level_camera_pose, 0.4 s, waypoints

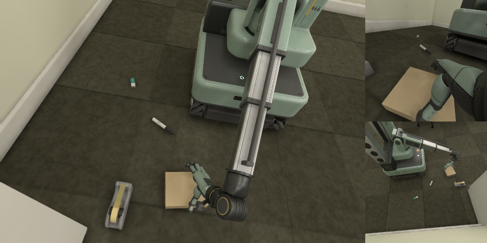R 113 776 233, -42 91 -2, -5 0 100, 96, tips 15 -36 106, 21 130 107, 4 130 108, -13 131 105. Camera 822, 10 82 57, 99 -12 0
R528694308458591498495500600096t500500500i500500500m500500500r500500500

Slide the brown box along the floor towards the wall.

R527698308
